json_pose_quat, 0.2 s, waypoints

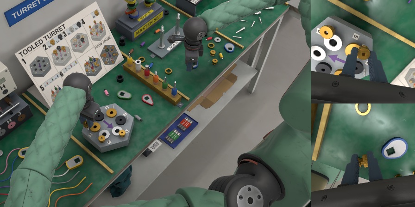R 612 -141 66, 1 0 -100, 72 -70 0, 17. L 645 348 102, 0 0 -100, 94 35 0, 22. Base. Camera -23 643 1198, 42 -40 -82, -67 -74 2
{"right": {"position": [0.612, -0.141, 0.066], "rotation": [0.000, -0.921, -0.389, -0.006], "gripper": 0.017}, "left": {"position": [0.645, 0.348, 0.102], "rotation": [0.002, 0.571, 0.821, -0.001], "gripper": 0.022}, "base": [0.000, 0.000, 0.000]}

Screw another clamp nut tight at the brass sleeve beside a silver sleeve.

{"right": {"position": [0.593, -0.145, 0.040], "rotation": [0.000, -0.920, -0.392, -0.001], "gripper": 0.000}, "left": {"rotation": [-0.001, 0.571, 0.821, -0.001], "gripper": 0.000}}
